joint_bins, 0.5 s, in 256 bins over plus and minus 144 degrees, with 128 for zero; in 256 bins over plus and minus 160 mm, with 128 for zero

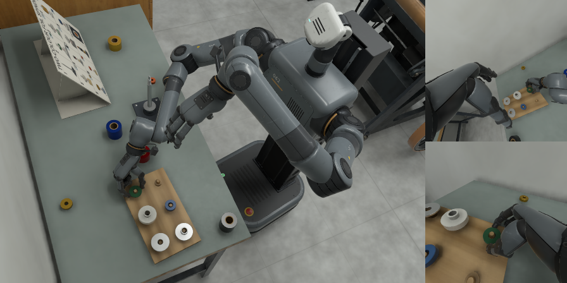R joints 43 43 -49 94 48 -49 67, 672 -67 806, -4 53 -85, 100 -4 -7, 24, tips 17 17 124, 26 71 124, 6 44 71, -13 40 63. L joints 110 49 -54 79 -101 103 -128, 534 13 1235, 0 0 -100, -100 0 0, 96, tips 17 13 122, 29 -106 123, 6 -107 125, -18 -107 121. Torso joints 555. Base. Camera 870 414 2058, -38 -35 -86, -82 55 14

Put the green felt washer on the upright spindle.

129 130 129 131 129 126 128 23 129 126 129 129 129 128 128 128 124 128 129 124 128 128 128 128 128 128 128 255 128 128 128 128 128 128 128 128 128 128 128 128 128 128 128 128
